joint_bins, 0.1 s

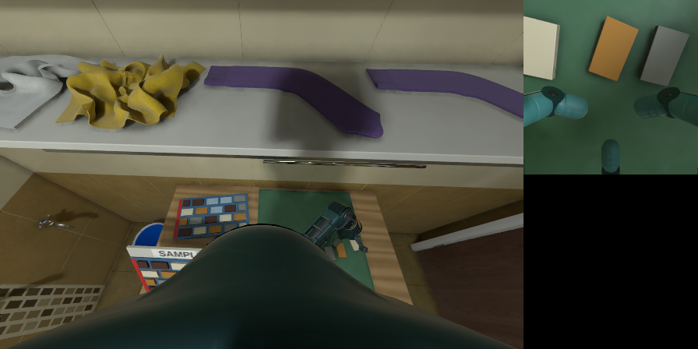R joints 49 10 88 -33 -73 -130, 292 -337 52, -6 0 -100, 13 99 -1, 47, tips 0 -32 136, 27 16 136, -27 16 136. Torso joints 779. Base. Head 0 57. Camera 100 0 861, 54 0 -84, 0 -100 0

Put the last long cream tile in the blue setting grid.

136 137 113 128 132 135 80 128 128 128 128 128 128 128 128 128 128 128 128 128 128 128
